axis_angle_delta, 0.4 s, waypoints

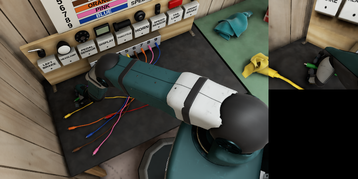R 674 -93 -3, 28 30 -91, 78 -63 3, 12, tips 18 28 106, 18 66 108, 6 43 75. Base. Camera 188 181 990, 21 -39 -90, -92 -39 -4

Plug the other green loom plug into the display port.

position: 0.0 0.0 -0.2; gripper: 0.3; thumb: 0.0 0.5 0.0; index: 0.1 -0.9 0.0; middle: 0.0 0.0 0.0
base: 0.0 0.0 0.0
